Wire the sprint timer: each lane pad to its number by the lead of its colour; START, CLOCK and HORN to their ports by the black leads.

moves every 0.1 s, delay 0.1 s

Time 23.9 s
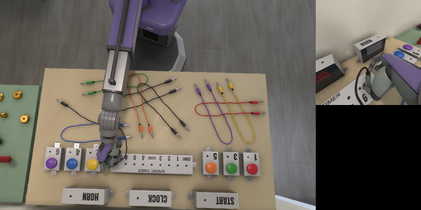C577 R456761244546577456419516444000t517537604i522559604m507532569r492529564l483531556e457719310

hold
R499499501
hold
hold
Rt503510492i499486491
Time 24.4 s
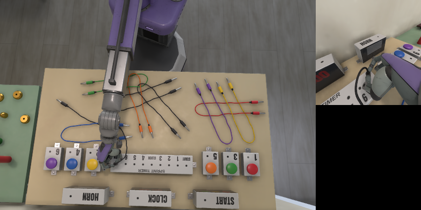C577 R457761244546577456419516444000t517537604i522559604m507532569r492529564l483531556e457720310

hold
R500501501
R500504501
R500507501t503511492i501487493
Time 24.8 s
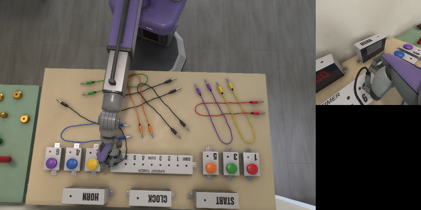C577 R456761244546577456419516444000t518536604i520559604m507532569r492529564l483531556e457720310

R500508501t503514489i502485490
R501510500t503517487i503483489
R501511500t502520484i504481487
R501510501t502522482i505479485
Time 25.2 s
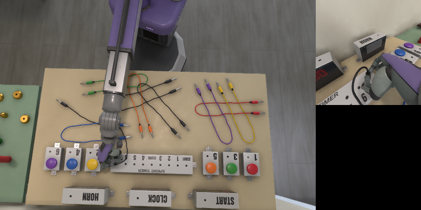C577 R456764244546577455419516444000t520536604i519558603m507532569r492529564l483531556e457723310

R501512501t502524479i505478483
R502513500t501526478i506477482
R502513500t500525479i506477480
R502510500
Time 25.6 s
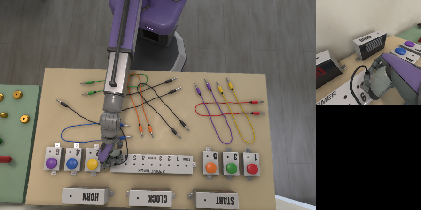C577 R456767244545577455419515444000t522536604i519558602m507532569r492529564l483531556e457725310

R502509500
hold
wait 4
R501503500t500515491i503486492
R500499501t500499500i500500501r500500499l500500499
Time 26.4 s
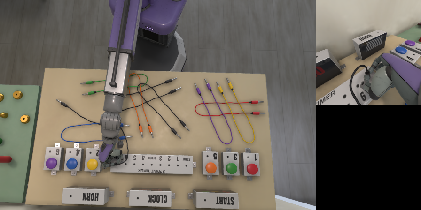C577 R456768244545577455419515444000t522536604i519558602m507532569r492529564l483531556e457726310

R500498501i500501500r500500501l501500500
Rr500500501l500500501
Rt500499499i500500499r499500500l500500501
R499498501i500501500r500500499
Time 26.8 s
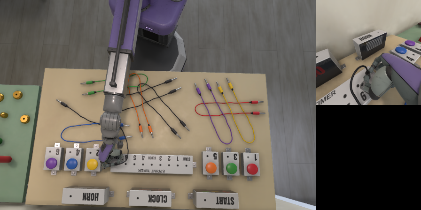C577 R456768244546577456419516444000t522535605i519560602m507532569r492529565l483531557e457725310

R496497503t500495499i499504501m500500501r500501500
R493495507t498493500i499507502m500500503r500501506l500500502
R489491512t497494500i499505502m499502510l500501509
R486486515t497499500r499501508l500501507
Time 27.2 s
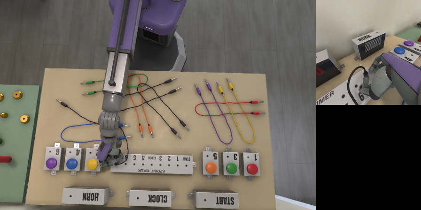C577 R455767246546577456419516444005t521529604i518565604m507532571r492530568l482531558e456725311

R485483515t498501500i500500501m500502508r499501507l500501507
R487483513r500501503
R491488509t499501500m500501503r500501503
Rm500501503r500500502l500501502
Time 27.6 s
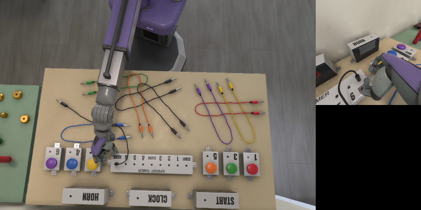C577 R449761251546577455419516444007t518528604i518566605m507534581r492531575l482531566e452720316

Rm500501503r500500502l500501502
Rm500501503r500500502l500501504
Rm499501503
Rl500500502
Rm500501502
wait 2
R500490502500497501500
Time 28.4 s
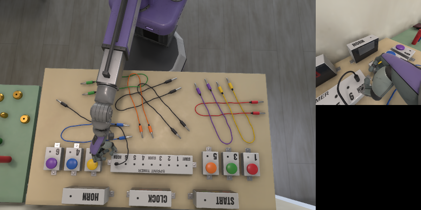C577 R449760251546577456419516444007t518529604i518566605m506536586r492531578l482532570e451719317

R500481504500492502500
R503471511499487503500
R506467520499482505500
R511470536498477506500
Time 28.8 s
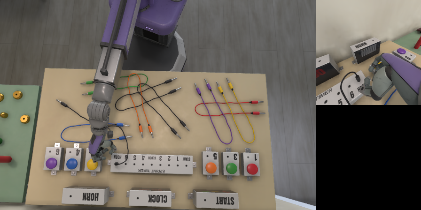C577 R450754253548578460424514437007t518529604i518566605m507536587r492531578l482532570e450714318

R515477549499474507500
R518488558499472507500
R519500559499471507500
R518520551498472507500
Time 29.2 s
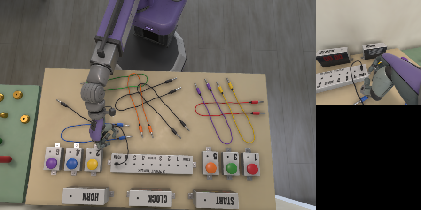C577 R455745271551583475448506415007t518529604i518566605m507536587r492531578l482532570e447707333

R514538540499475506500
R508549525499480505500
R503548512500485504500
R501542504500489503500
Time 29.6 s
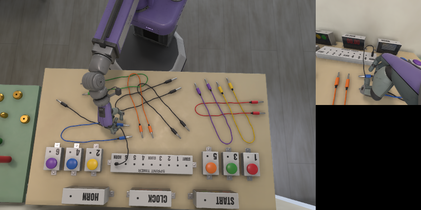C577 R461758288549587490479501402007t518529604i518566605m507536587r492531578l482532570e446716345

R500535501500492502500
R499527501
R499520501
R500510501
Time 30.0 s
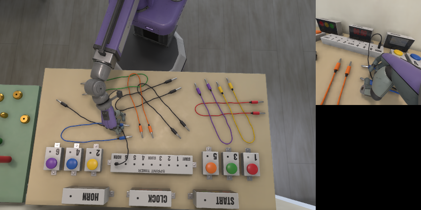C577 R461773289547588496491500400007t518529604i518566605m507536587r492531578l482532570e444728343

R500503501
hold
hold
hold
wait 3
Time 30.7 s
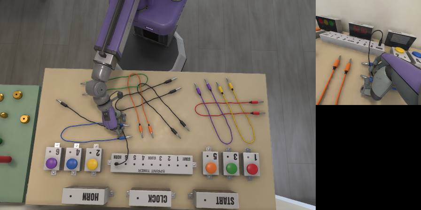C577 R461776289547588496491500400007t518529604i518566605m507536587r492531578l482532570e444730343

hold
R500504500
R500509500500500501500
R500512500
R499511500
R497508501
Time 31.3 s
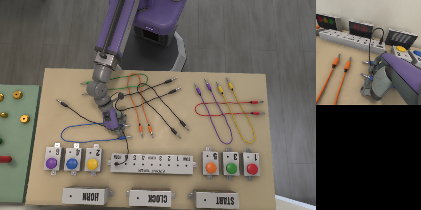C577 R461779289546588496491500400007t518529604i518566605m507536587r492531578l482532570e444733343

R495504501
R493502502
R491501502
R491501502
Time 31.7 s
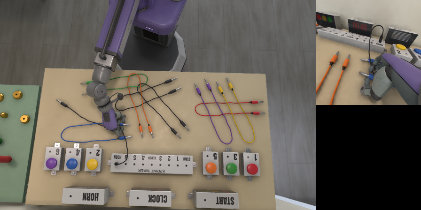C577 R460781288546589496491500400007t518529604i518566605m507536586r492531578l482532570e443734343

R491501501m499500502
R492501501
R493501502m499501503
hold
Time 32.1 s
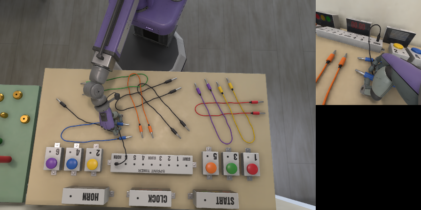C577 R457781289546589496491500400007t518529604i518566605m506536586r492531578l482532570e440735343

Rm501500500
Ri499501501
Rm500500499
hold
R499500500t500503500i500497500
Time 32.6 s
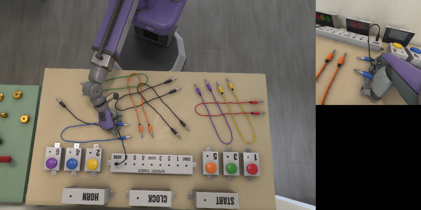C577 R456781289546589496491500400007t518529604i518566605m506536587r492531578l482532570e440735343

R498501500t500505500i501496500
Ri501495500
Ri501495499
Ri500495499
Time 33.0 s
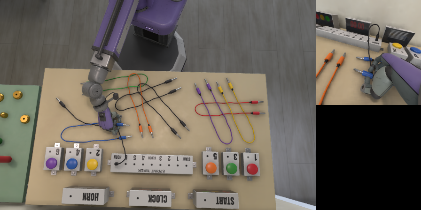C577 R455781289546589496491500400001t518533604i519562605m506536587r492531578l482532570e439735343

Rt499497500i499500500
Rt500509495i502489493m500499498r500499498l501500499
Rt502521487i505480484m501498496r500499496l501499496
Rt504529480i507475477m501498496l502499496
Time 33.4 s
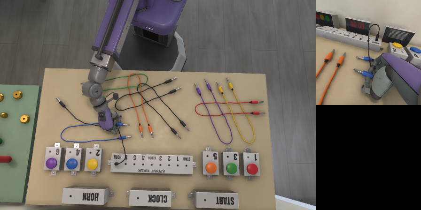C577 R455782289546589496491500400000t518533603i519559604m506536586r492531578l482532570e439735343

Rt503526482i505478481m500498496r500499496l502499496
Rt504528479i506477480m500498496r500499496l502500496
R500499501t504528478m500499496r500499496l501499496
R500498501t504528477m500499496r500499496l501499496
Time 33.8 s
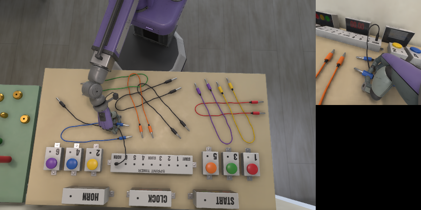C577 R455781289546589496491500400000t518535604i520556602m507533581r492530574l484531564e439735343

R500494500i506477479m500499496r500499496l500499496
R499488500t503525480i505478482m500499496r500499496
R497483499t502521483i504481485m500499496r500499496l500500497
R495480498t502517487i503484489m500499496r500499496l500500497
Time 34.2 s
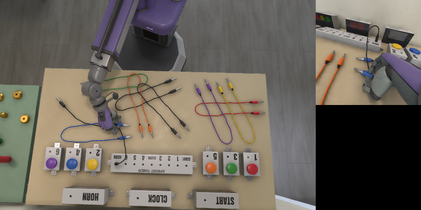C577 R455779289546589496491500400000t518536605i519557603m507532576r492529569l484530559e439733343

R495483498t502513490i503487492m500499496r500500496
R496489499i502487492m500500496r500500496l500501499
R498496500
hold
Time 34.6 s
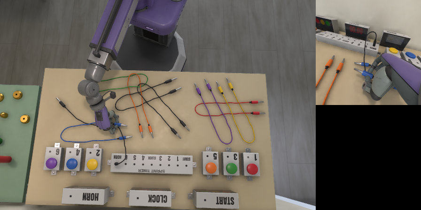C577 R454773288546589496491500400000t518536605i519557603m507531571r492528565l483530556e438728342

hold
R500491501498497504500
R500481500495494508500
R498471499492490513500
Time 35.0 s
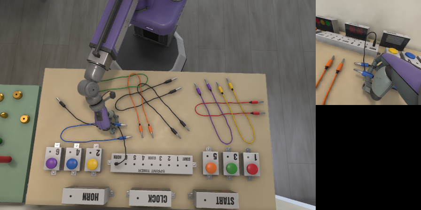C577 R454772288545589496492499400000t518536605i520557603m507532570r492528564l483531556e438727342

R493467496489487516500
R484467490487485519500
R475470484486484521500t502515489i503485489m500501500r500501499l501500501
R466475478486484522500t502518487i503483487
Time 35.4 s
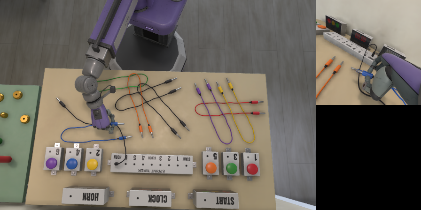C577 R450760286526596489510485402000t518536605i520557603m507532570r492528564l483531556e438718342

R460481474486483523500t503520485i504481485
R455488471486483523500t503523482i505479483
R451494470485483523500t504525479i505478480
R450498470485484522500t505528476i506476477
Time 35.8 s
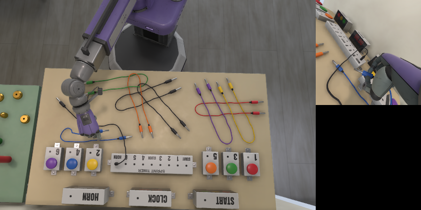C577 R434753275501596473539475411000t517536605i519557603m507532570r492529564l484531556e429712335

R451500470486484522500
R456501473486484522500
R460502476486483522500
R466504481486483523500
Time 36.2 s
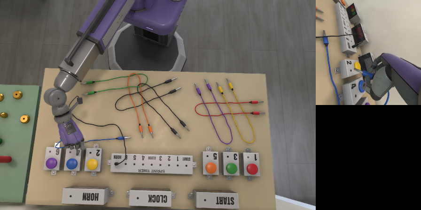C577 R415752262482586453565475428000t518536605i519557603m507533570r492529564l484531556e414715326

R474504486486484523500
R484506493485484523500
R492508498485484522500t504526478i506477479
R497508501487485520500l500500501
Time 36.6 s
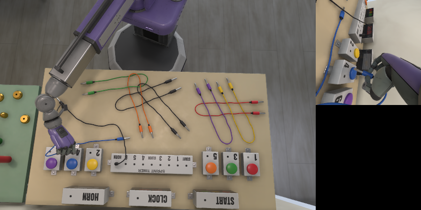C577 R403754254471567432585486450000t518536605i519557603m507533570r492529564l484531556e405721322

R499508502490487517500t503523481i505479482r499500498
R500507502492491513500t503519485i504482486m500499498r499500497l500500499
R500506501495494508500t502515489i503486490
R500503501498497504500t502513490i503487491m500500499r500500498
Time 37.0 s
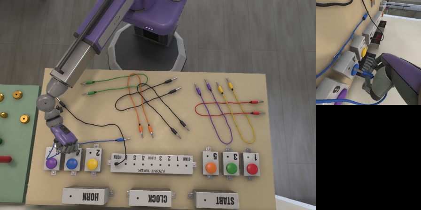C577 R403757254471549418594501467000t518536605i519557603m507532569r492528564l483531556e403727324

Rm500500501l501500501
R500499501
hold
hold
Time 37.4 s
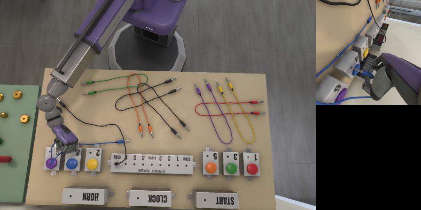C577 R403758254471546416595504469000t518536605i519557603m507532569r492528563l483531555e403728324

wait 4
R499501502498500501500
R499503502496500501500
R499504502
R499504501
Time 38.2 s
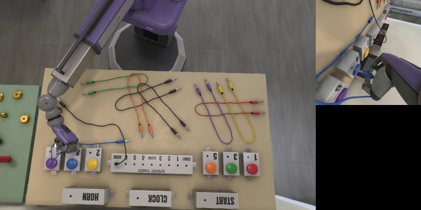C577 R402758254471544415595504469000t518536605i519557603m507532569r492528563l483531555e403730325

R500504501
R500504501
R500504501
R500503501
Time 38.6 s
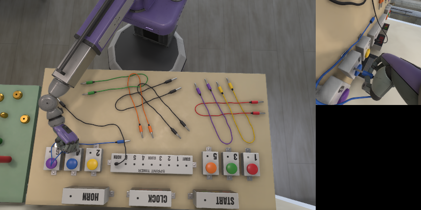C577 R402760254471543415595504469000t518536605i519557603m507532569r492528563l483531555e403732326

R500502501
hold
hold
hold
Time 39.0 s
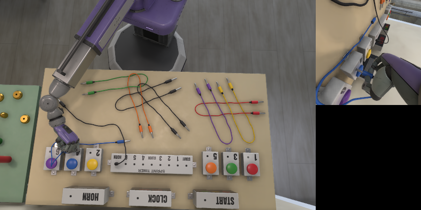C577 R402762254471543415595504469000t518536605i519557603m507532569r492528563l483531555e403733326

R500501501
R500503501
R500506500
R500507500
R500509500t502514490i503486490m500501501r500501500l500500502
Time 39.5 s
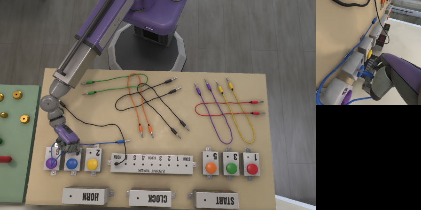C577 R402763254471543415595504469000t518536605i519557603m507532569r492528563l483531555e403734325

R499509499t503517488i504483488
R499509499t503520485i505481485
R499510499t504523483i505479483
R499511500t505525480i506478480l501500501
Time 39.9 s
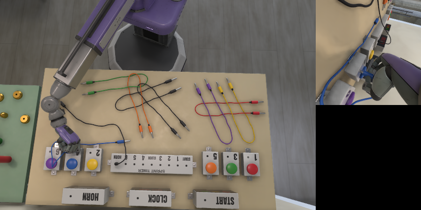C577 R402765254471543415595504469000t517536605i519557602m507533570r492529564l483531556e403736325

R499509500t505527477i506476477
R499508500
R499507499
hold
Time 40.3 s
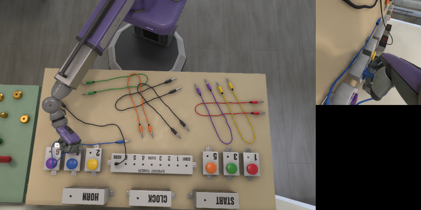C577 R402768254471543415595503469000t517536605i519557602m507533570r492529564l483531556e403738325

Ri506476478
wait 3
R500503500t503516490i503486491
R500500501t500499500i500499500r500499500l500501500
R500499501i500501500r500500499l500500499
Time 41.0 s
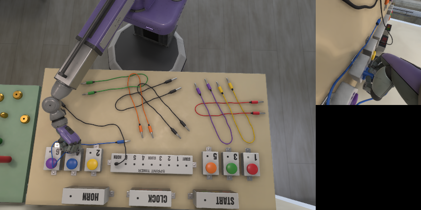C577 R402768254471543415595503469000t516537605i519557603m507533570r492529564l483531556e403738325

Rr500501500l500499500
R499499500t500500499i500501500r500501500l500499500
R500498501t500499499l500500501
R501497504t500495499i499504501m500500501r500500501
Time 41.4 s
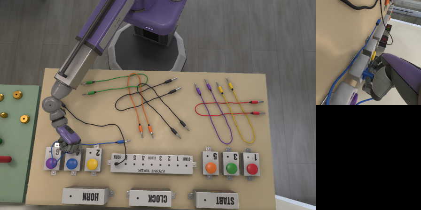C577 R402768254471543415595504469000t516535606i519560603m507533570r493529564l483530556e403738325

R503495508t500493499i499507502m500502505r499500507l500500502
R505491514t501494499m500501510r499501506l500501507
R506487519t501498500m500500509r499501508l500500510
R506483521t501501500i500501500m499502509r499501508l500501509
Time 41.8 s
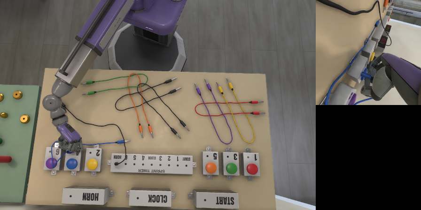C577 R403766257471543415595504469007t516528604i518566605m507534575r492530569l483531559e404736328

R505483518m499503507r500501503l500500505
R504488511r500501503l500501504
Rm500501503
Rr500500502
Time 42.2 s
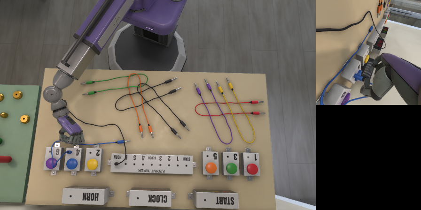C577 R405760264471543415595504469008t517529604i518567605m506536585r492531576l482531567e406732335

Rl500501502
hold
hold
R500492501502502497500
R502485501505505492500l500500501
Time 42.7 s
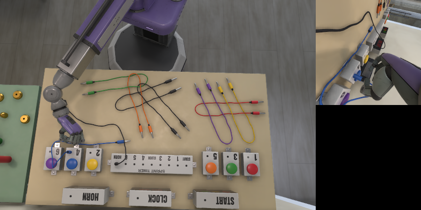C577 R406760264471543415595504469007t517529604i518567605m506536586r491531578l482532570e407731335

R506478501509508488500
R510475501512510485500
R516475501513511483500
R522477502514512482500
